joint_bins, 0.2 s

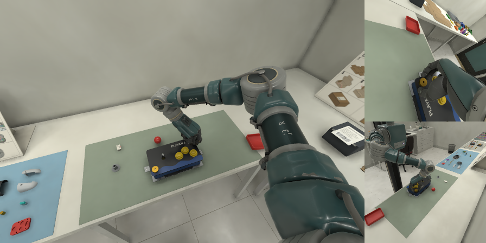R joints 91 31 -114 81 -84 104 3, 513 -206 64, 0 0 -100, -71 -71 0, 29, tips 15 25 124, 24 69 125, 6 68 126, -10 41 65, -22 39 59. Torso joints 687. Base. Head -20 46. Camera 130 -30 608, 65 -24 -72, -34 -94 0

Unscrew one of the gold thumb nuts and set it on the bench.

123 131 135 101 169 125 186 75 128 128 128 128 128 128 128 128 128 128 127 128 128 128 128 127 128 128 128 128 128
